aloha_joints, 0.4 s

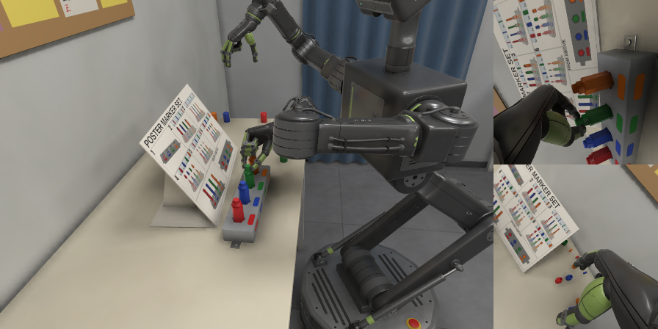R joints 127 87 -76 108 97 -101 16, 346 -428 301, 1 -1 -100, 99 11 1, 87, tips 15 -4 124, 23 97 126, 6 100 126, -10 40 66, -21 39 60. L joints 98 -3 -101 115 39 -113 49, 419 -35 110, 56 64 -53, -74 67 3, 3, tips 16 -34 125, 16 -61 125, 7 -45 66, -10 -42 59, -21 -41 54. Torso joints 278. Base. Camera 544 728 599, -13 -84 -53, -98 20 -8
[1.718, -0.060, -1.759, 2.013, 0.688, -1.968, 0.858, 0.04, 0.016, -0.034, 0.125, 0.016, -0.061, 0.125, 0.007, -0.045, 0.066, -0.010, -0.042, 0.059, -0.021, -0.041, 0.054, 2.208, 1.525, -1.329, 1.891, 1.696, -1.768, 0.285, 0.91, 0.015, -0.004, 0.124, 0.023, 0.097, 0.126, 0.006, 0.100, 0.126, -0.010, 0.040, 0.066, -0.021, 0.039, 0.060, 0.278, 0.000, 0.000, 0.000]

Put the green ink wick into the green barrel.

[1.695, -0.043, -1.680, 2.012, 0.682, -2.013, 0.797, 0.08, 0.017, -0.030, 0.125, 0.015, -0.065, 0.125, 0.007, -0.045, 0.066, -0.010, -0.042, 0.059, -0.021, -0.041, 0.054, 2.068, 1.507, -1.448, 1.684, 1.760, -1.538, -0.120, 0.52, 0.015, 0.016, 0.125, 0.023, 0.078, 0.126, 0.006, 0.082, 0.126, -0.010, 0.040, 0.066, -0.021, 0.040, 0.060, 0.278, 0.000, 0.000, 0.000]
